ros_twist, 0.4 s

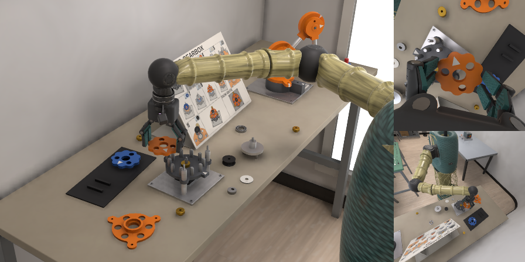R 800 -48 996, 2 1 -100, 93 36 2, 92. Base. Camera -121 1034 1888, 51 -69 -51, -80 -60 1

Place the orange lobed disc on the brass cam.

twist: {linear: {x: -0.098, y: -0.094, z: -0.043}, angular: {x: 0.01, y: 0.01, z: 1.44}}
gripper: {position: 0.083}
cmd_vel: {linear: {x: 0.000, y: 0.000}, angular: {z: 0.000}}
